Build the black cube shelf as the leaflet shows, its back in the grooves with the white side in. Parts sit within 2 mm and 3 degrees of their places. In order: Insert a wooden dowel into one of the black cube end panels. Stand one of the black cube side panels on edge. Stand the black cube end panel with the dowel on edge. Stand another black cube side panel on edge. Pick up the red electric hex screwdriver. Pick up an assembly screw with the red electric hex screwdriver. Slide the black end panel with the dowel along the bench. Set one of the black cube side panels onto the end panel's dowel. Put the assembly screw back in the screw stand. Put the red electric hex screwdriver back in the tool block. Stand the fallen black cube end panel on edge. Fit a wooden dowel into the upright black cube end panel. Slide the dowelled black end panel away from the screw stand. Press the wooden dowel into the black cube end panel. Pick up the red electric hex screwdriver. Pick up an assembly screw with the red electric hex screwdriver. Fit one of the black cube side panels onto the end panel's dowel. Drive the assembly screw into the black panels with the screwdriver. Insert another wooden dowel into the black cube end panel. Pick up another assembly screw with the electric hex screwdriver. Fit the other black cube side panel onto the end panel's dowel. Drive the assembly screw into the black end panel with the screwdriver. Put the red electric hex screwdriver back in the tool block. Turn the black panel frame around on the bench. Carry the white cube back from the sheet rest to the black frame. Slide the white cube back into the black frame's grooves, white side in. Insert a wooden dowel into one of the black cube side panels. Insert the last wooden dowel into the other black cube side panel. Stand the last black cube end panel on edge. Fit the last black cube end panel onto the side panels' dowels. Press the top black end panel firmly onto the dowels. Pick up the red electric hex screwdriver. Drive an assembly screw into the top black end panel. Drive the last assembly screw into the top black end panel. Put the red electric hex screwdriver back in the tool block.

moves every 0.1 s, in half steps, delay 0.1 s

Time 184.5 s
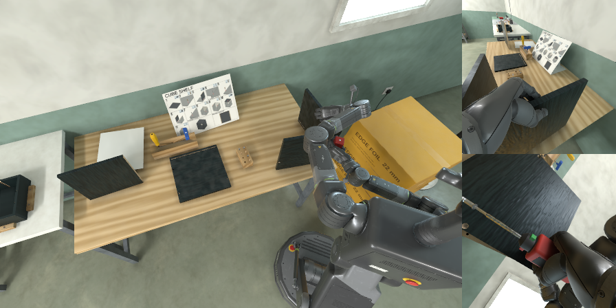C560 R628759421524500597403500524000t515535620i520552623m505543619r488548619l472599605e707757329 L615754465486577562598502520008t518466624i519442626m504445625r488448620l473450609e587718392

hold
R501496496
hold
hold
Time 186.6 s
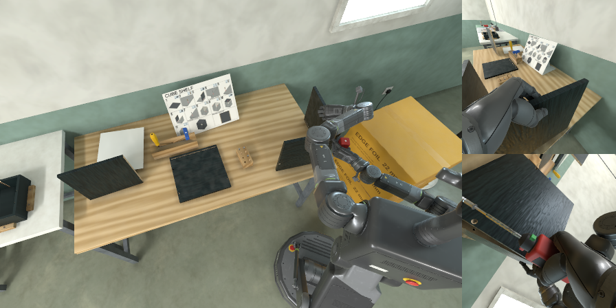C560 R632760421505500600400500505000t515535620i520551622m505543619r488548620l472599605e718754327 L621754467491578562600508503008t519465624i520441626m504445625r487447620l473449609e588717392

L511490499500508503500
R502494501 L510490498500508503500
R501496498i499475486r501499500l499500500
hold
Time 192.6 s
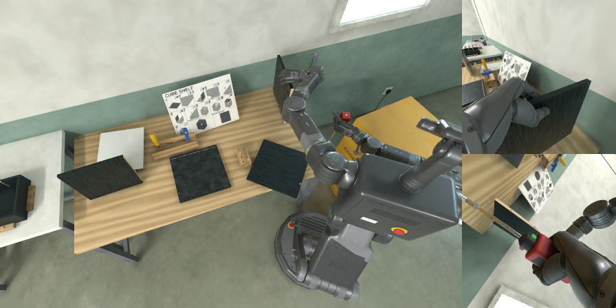C560 R638752453503500600400500503000t516534620i521552623m505543619r488548620l471595607e729749367 L574750527485577561598519500006t523466624i520443625m504447624r488450621l473449609e567712429

Lt495456474m501511494
hold
Rr501499500l500503499 L502492494
hold
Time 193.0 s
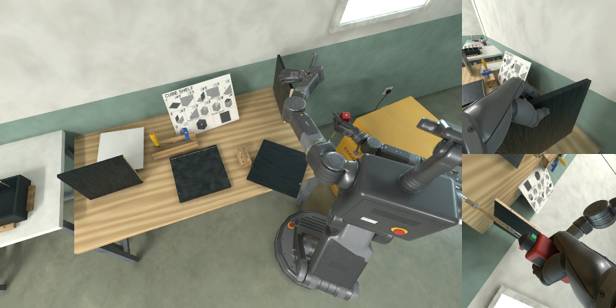C560 R638753454503500600400500503000t516534620i521552623m505543619r488548620l471595607e729749367 L574750527485577561598519500006t523466624i520443625m503447624r488450621l473449609e568712429

Rt502531487l500504498
Ri498476488l500504498
Rl500505498 L501498496502500501500
Rl500504498 L500504497502500504500
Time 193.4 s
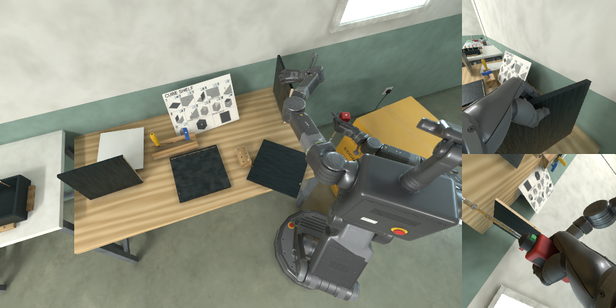C560 R638752453503500600400500503000t515535620i521552623m505544619r488550621l471601604e729749367 L574750527485577562598519500006t523466624i520443625m503447624r488450621l473449609e567712429

L501512498
L503512497502500504500
L504510495
Ri498475487l499501499 L502506494
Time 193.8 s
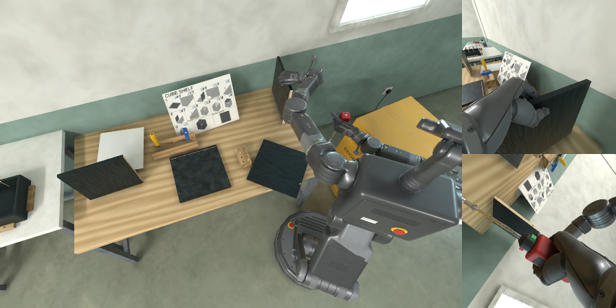C560 R638753454503500600400500503000t515535620i521553623m505544619r488550621l472604602e729749367 L573754528483577562598522500006t523466624i520443625m503447624r488450621l473449609e569714429

L501500496
Rr500497499l499500500
Rl499499500
hold
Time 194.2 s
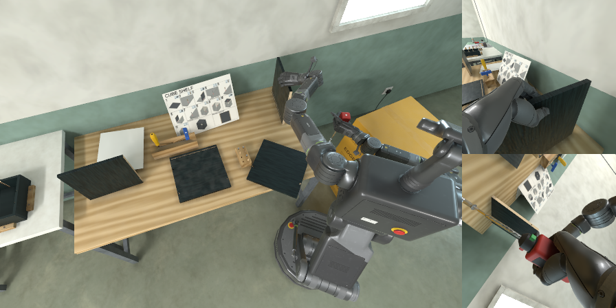C560 R638752453503500600400500503000t515535620i521552623m505544619r488550621l471603603e729749367 L573755528483576562598522500006t523466624i520443625m503447624r488450621l473449609e569715429

hold
Ri498475487r501496498l500499500
hold
hold
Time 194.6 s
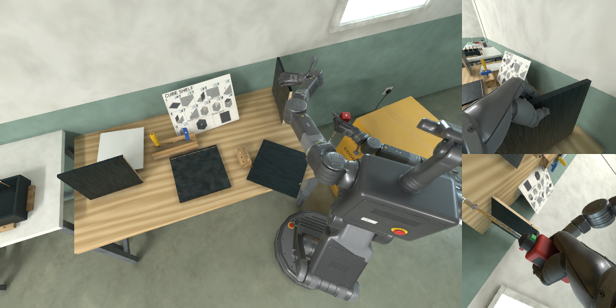C560 R638752453503500600400500503000t515535620i521552623m505544619r488549621l472598605e729749367 L573755528483576562598522500006t523466624i520443625m503447624r488450621l473449609e569715429

Ri498475486r500498499l499500500
Lt494456474i499528485r500504498
hold
L507494495500500503500
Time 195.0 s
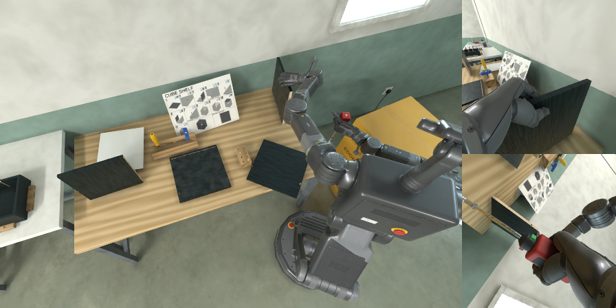C560 R638752453503500600400500503000t515534620i521551622m505544619r488549620l472597606e729749367 L573755528483576562598522500006t523466624i520443625m503447624r487450620l473449609e569715429

L508494496
L508494496500502503500
L504494495
Rt503532486i498477488
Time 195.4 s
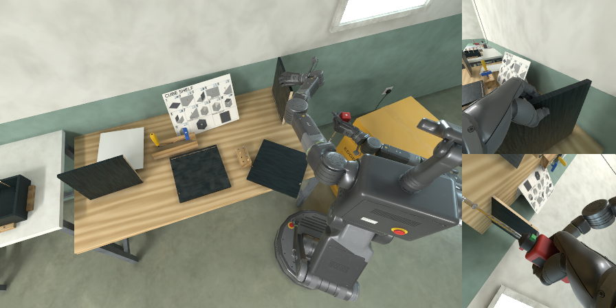C560 R638752453503500600400500503000t515534620i521551622m505544619r488549620l472597606e729749367 L575755528482576562597523500007t523466624i521443625m503447624r487450620l473449609e570715429

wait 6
L502492494
hold
hold
L501492496
hold
L500496497t496476491i499515494m501506497r501502499
Lt501500500i500501500m500501500r500501500
Lt500501500i500499500m500499500r500499500l500499500
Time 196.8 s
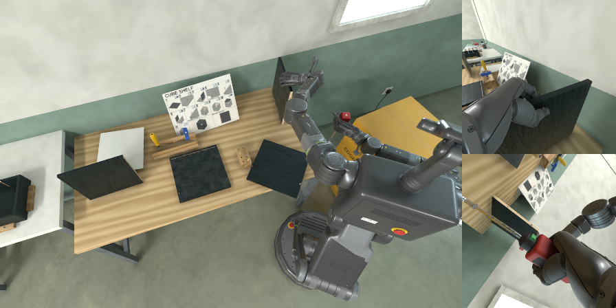C560 R638752453503500600400500503000t515534620i521551622m505544619r488549620l471597606e729749367 L574755528482576562597523499007t523467624i521443625m503447624r487450621l473449609e570715429

Lt499501500i501498500m500498500r500498500l500498500
Lt499500499i500498499m500497499r500497500l500497500
Lt499501499i500498500m500497500r500497500l500496500
Lt496506500i500491500m500490501r500491500l499491500
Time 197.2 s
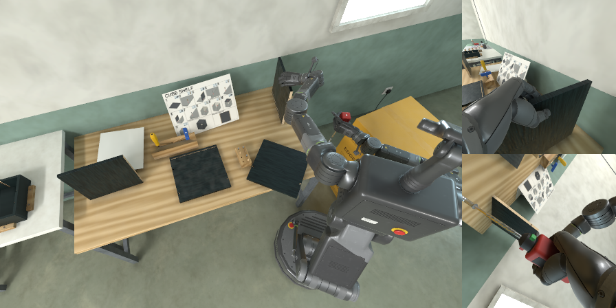C560 R638752453503500600400500503000t515534620i521551622m505544619r488549620l471597606e729749367 L574755528482576562597523499012t523470624i521441625m503444624r487448621l473448609e570715429

Lt494510500i500486500m500485501r500486500l499480501
Lt494510501i500488500m501485501r500482501
Lt496506500m501491500l500487500
Rl500502499 Lr500492501l501494500
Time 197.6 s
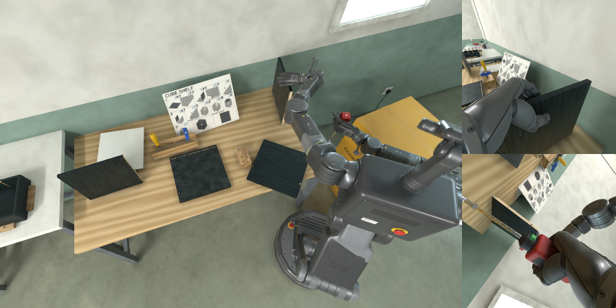C560 R638752453503500600400500503000t515534620i521551622m505544619r488549620l471597606e729749367 L574755528482576562597523499031t519477624i521430625m503432625r487436621l472432610e570715429

Lr500497500
Lt499500500
hold
hold
hold
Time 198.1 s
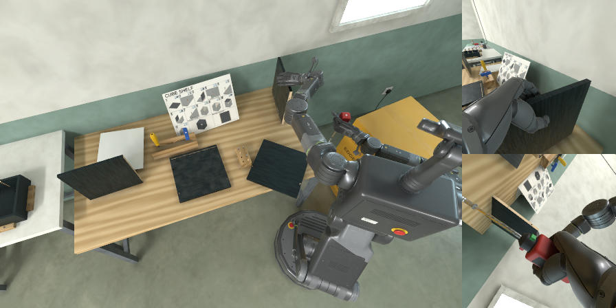C560 R638752453503500600400500503000t515534620i521551622m505544619r488549620l472598606e729749367 L574755528482576562597523499040t515481624i521426625m504426625r487426621l473423610e570715429

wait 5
R502494501 L503472497
R502492504 L504446495
R502488507500502500500 L509416489500506500500
R501486508 L513408477500514497500
R501484511497502500500 L523418465499526494500
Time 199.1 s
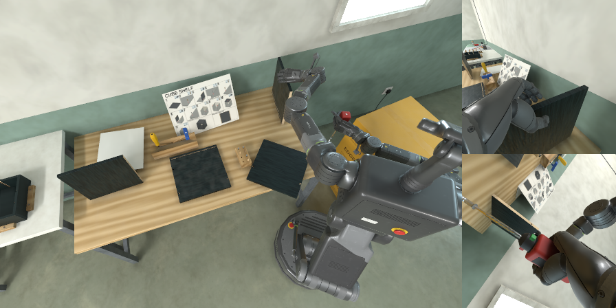C560 R638752454503500600400500503000t515534620i521551622m505544619r488549620l472598606e729748368 L575747527483576562597523498040t515481624i521426625m504426625r487426621l473423610e568712429

R501484511497502500500 L530444453499534492500e420478472
R501486511 L536468446500538490500e420486466
R502486510500502500500 L537478445500540490500e427488467
R504486511500502500500 L538482446500540490500
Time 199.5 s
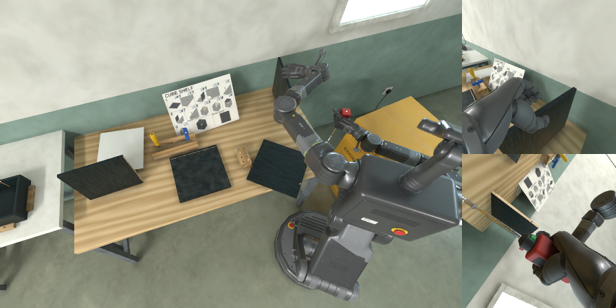C560 R638750457505501600400500505000t515534620i521551622m505544619r488549620l472598606e728746370 L580736521496577564596520482040t515481624i521426625m504426625r487426621l473423610e554707424

R504488511498504499500 L538482446500540490500
R503484513 L538480446500540490500
R501486511 L537482448500540490500
R501486511499502502500 L537486448500540490500
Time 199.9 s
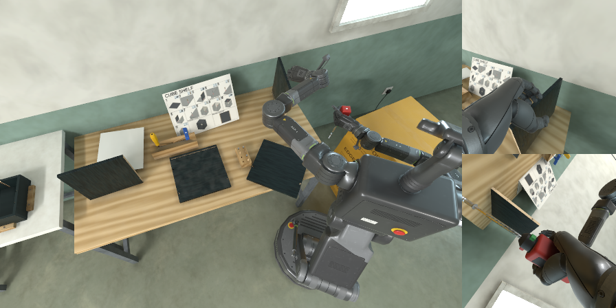C560 R638748459507501600400500507000t515534620i521551622m505544619r488549620l472598606e728744372 L588732511518576563589514457040t515481624i521426625m504426625r487426621l473423610e542706417

R501486511 L537488448500540490500
R503484513497502500500 L537498448499540492500
R504484511498502499500 L539510449499540492500
R504486511t504532486l499501499 L537528450499540489500
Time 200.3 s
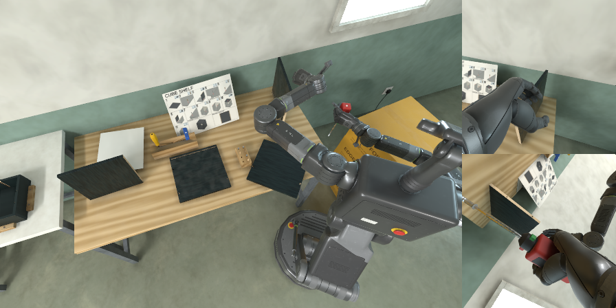C560 R638745463508501600400500508000t515534620i521551622m505544619r488549620l472598606e727742374 L596730500541574554574508433040t515481624i521426625m504426625r487426621l473423610e533706410

R502488510500502500500 L537544450499540489500
R503486513499502502500 L536564449500540490500
R501484511497502500500l499501500 L537578448500540490500
R503484513497502500500 L536588449500540490500e480510474
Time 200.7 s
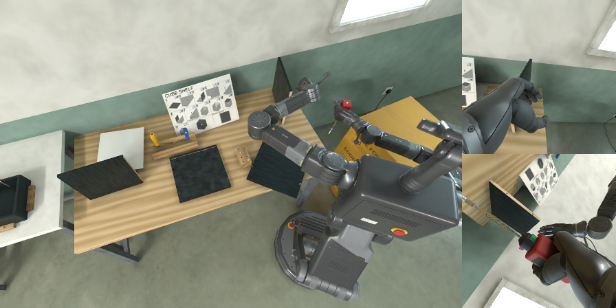C560 R639743465509502600400500509000t516534620i521551622m505544619r488549620l471597606e726740376 L604738490558571540554503416040t515481624i521426625m504426625r487426621l473423610e526707403

R501486511498502499500 L539590449500540490500e488510483
R501488511l500503499 L539590452500540490500
R504486511500502500500 L540590450500540490500
R504484511500504500500 L540590450500540490500
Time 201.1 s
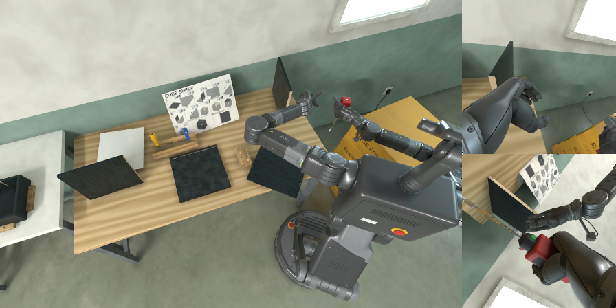C560 R639741468510502599401501510000t515534620i521551622m505544619r488549620l471600605e725737378 L612756480571566523530501405040t515481624i521426625m504426625r487426621l473423610e524710399

R502484510 L540592450500540490500
R501486511497502500500 L540590450500540490500
R501486511497502500500 L539588452500538490500
R502488510 L533572460499532492500
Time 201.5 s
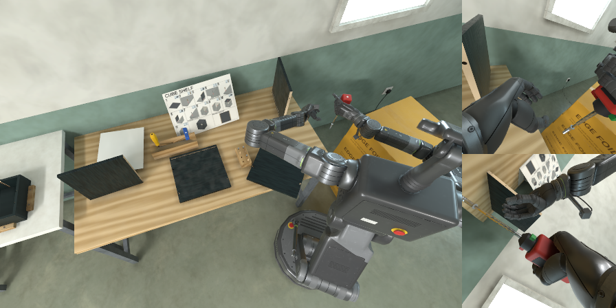C560 R639739471512503599401501512000t515535620i521551622m505544619r488549620l471600605e724735379 L620774471579561503503500400040t515481624i521426625m504426625r487426621l473423610e525717400

R502490504 L525552469499524494500
L514526483
R501494498
hold
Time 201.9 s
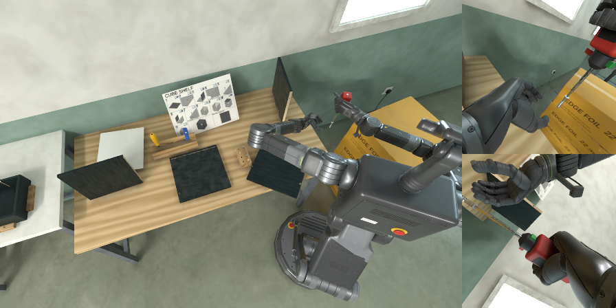C560 R639738473513503599401501513000t515535620i521551622m505544619r488549620l471600605e723733380 L625785464581558489486500401040t515481624i521426625m504426625r487426621l473423610e529723402

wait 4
L501498498
hold
hold
Rt503531486l501500500 L503498497
hold
hold
